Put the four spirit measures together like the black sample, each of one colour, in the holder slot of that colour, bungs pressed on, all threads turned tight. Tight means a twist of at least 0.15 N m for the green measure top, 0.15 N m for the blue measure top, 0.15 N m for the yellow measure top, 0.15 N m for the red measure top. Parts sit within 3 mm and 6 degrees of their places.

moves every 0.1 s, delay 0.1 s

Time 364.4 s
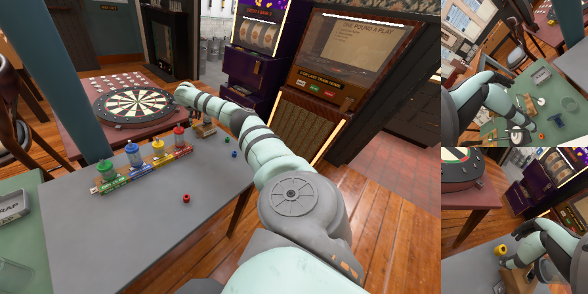C541 R480616425500600499534501594049t512508604i518570605m503570606e527566350 L381559257500600500579500439081t513510603i518411604m503410605e392531170 E448537

R500516498i500495500m500495500
R501513499t500505500i500495500m500495500
R501507498t500504500i500495500m500496500
Rt500504500m500496500
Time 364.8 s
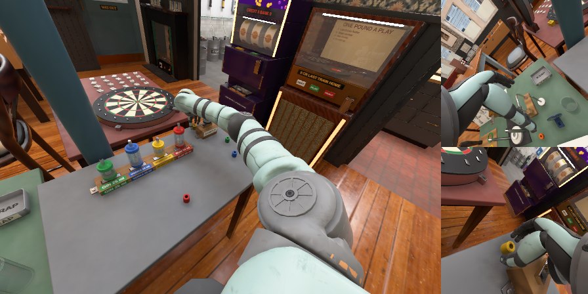C541 R480623424500600500534500594039t512514604i518565605m503565605e526569349 L381559257500600500579500439081t513510603i518411604m503410605e392531170 E448537

Rt500502500i500499500m500499500
Rt501513498i499492499m500496499
Rt500501500i500499500m500499500
Rt501510498i500493499m500496499
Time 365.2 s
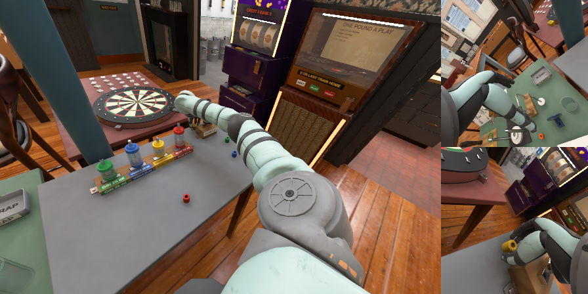C541 R480624424500600500534500594030t513518604i518561605m503561605e526570349 L381559257500600500579500439081t513510603i518411604m503410605e392531170 E448537

Rt500499501i500499501m500497501
R501498499t500501501i500497501m500496501
Rt499500501i500498501m500497501
Rt500503501i500495500m500495500
